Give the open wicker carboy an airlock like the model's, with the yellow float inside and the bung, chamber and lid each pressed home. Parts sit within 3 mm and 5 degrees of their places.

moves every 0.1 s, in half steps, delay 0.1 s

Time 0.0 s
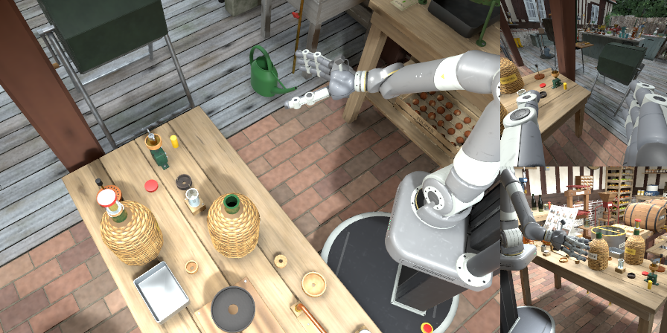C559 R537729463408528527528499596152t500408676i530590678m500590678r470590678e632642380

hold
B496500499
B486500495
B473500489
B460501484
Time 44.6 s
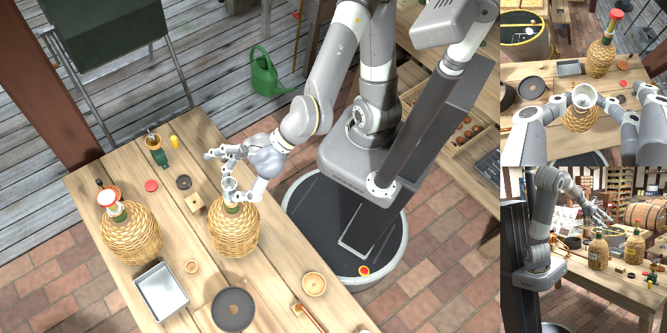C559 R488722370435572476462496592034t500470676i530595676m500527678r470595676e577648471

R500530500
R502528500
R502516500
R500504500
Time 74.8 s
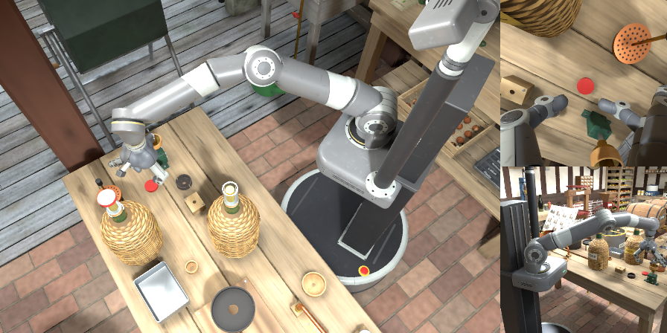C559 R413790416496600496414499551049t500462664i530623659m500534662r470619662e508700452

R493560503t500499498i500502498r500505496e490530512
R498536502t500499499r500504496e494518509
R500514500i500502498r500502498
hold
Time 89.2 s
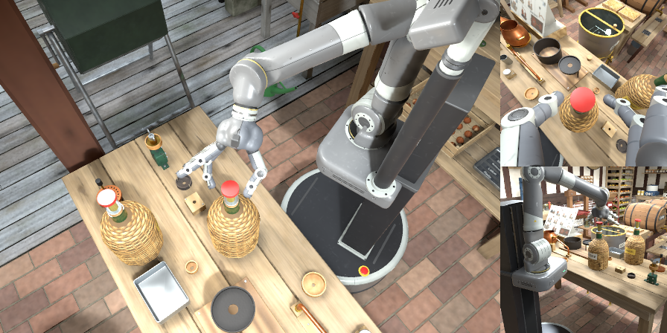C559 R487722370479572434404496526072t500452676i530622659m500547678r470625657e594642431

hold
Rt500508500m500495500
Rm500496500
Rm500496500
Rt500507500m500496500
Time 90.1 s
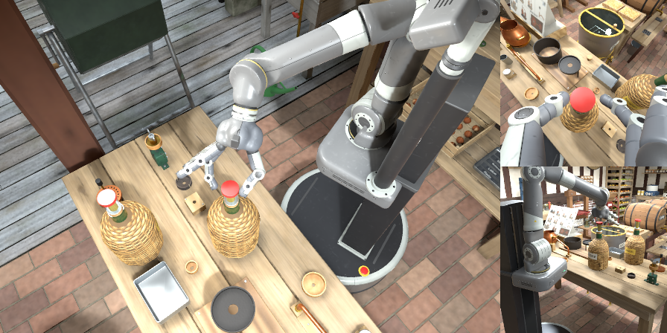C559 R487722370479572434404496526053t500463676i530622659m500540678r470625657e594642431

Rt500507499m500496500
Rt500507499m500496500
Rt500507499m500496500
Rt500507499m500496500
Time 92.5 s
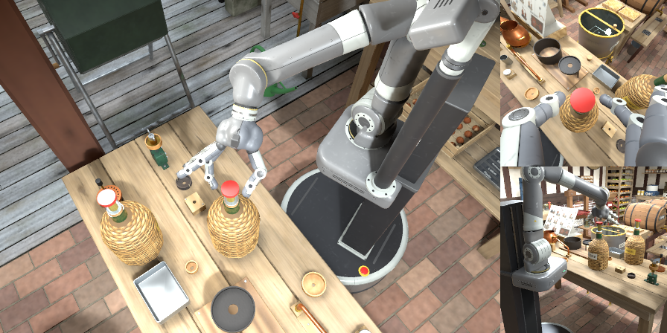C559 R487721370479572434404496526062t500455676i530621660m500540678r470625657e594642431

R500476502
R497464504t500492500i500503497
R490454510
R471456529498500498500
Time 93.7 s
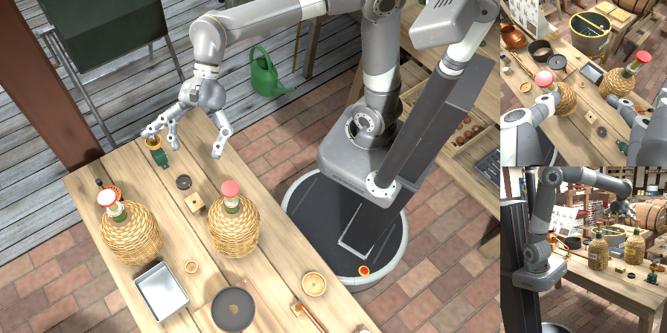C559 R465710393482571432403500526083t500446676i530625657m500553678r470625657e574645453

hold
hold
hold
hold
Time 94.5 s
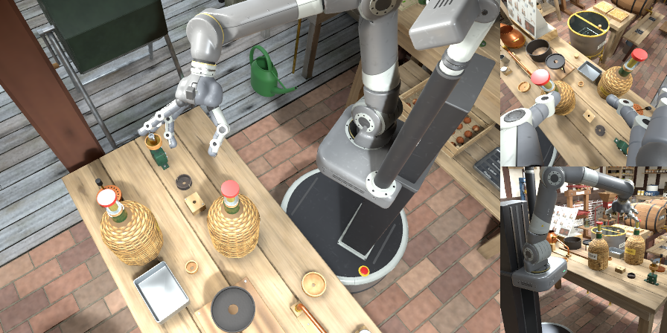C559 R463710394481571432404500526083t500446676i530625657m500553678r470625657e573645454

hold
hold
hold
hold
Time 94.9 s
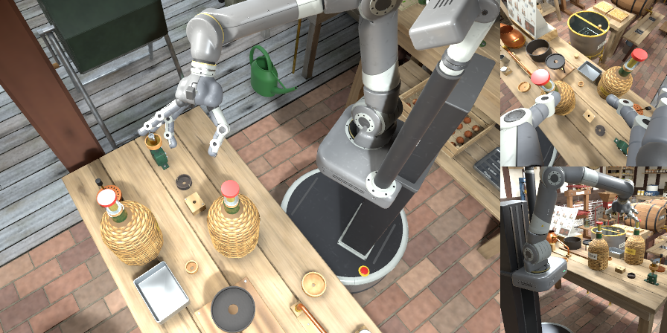C559 R463710394481571432404500526083t500446676i530625657m500553678r470625657e573645454

done
